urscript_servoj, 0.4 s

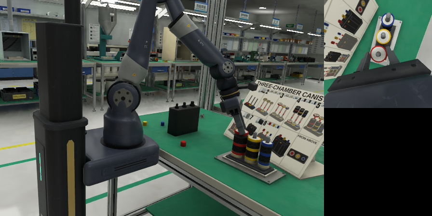R joints 37 20 111 -21 27 -140, 372 -286 129, 21 -37 -90, -87 -50 0, 48. Torso joints 464. Base. Camera -428 -757 413, 64 73 -25, 76 -64 7
servoj([0.6542, 0.3487, 1.9303, -0.3728, 0.4745, -2.4471])
rq_move(145)
set_torso([0.464])
set_base([0.000, 0.000, 0.0000])

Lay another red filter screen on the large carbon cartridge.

servoj([0.6542, 0.3667, 1.9383, -0.3928, 0.4490, -2.4251])
rq_move(156)
set_base([0.000, 0.000, 0.0002])
